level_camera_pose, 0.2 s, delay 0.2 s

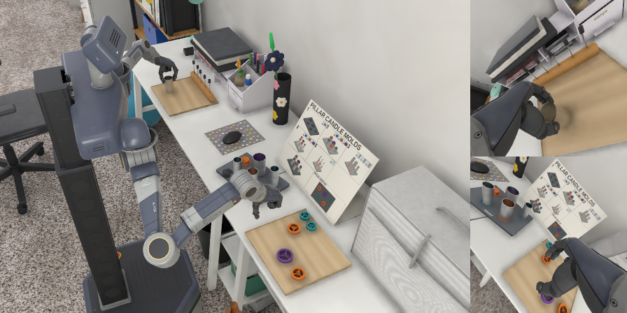R 84 1161 1090, 0 100 0, 70 0 72, 57, tips 15 10 125, 23 82 125, 7 82 125, -10 40 66, -21 39 59. L -350 1241 2069, 0 100 -1, -82 -1 -57, 41, tips 15 -16 125, 24 -70 126, 6 -74 125, -10 -40 66, -21 -39 59. Base. Camera 1323, -1 65 76, 100 1 0
R521790523500600500570500572057t500500500i500500500m500500500r500500500l500500500 L413810767500600499418499443041t500500500i500500500m500500500r500500500l500500500 B500500500

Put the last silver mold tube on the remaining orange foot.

R521790523500600501570499572057l500501500 L413805767501600500416500446024t501485498i499505498m500505498r500499495l501499496
